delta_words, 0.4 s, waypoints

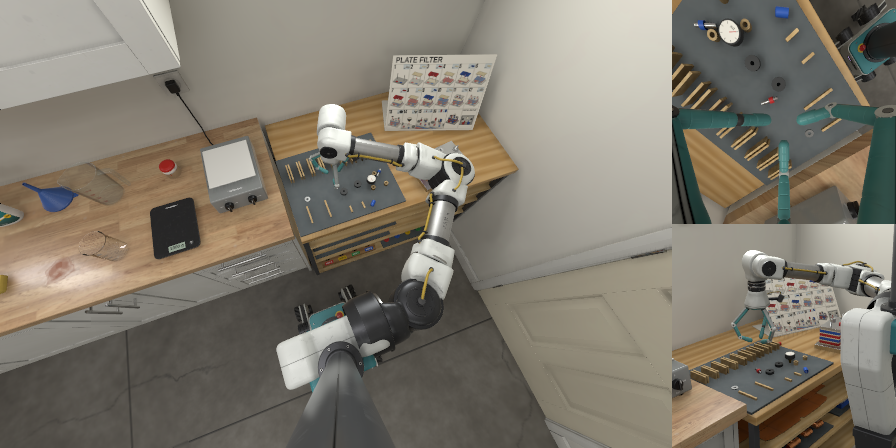R -13 847 515, 0 100 0, -76 0 -64, 38, tips 0 -25 167, 22 13 168, -22 13 168. Base. Camera 973, 0 93 36, 100 0 0

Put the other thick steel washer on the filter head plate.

R left 111 down 46 near 35 ccw 18 close 1t500501499i500500500m500500500 B500500500
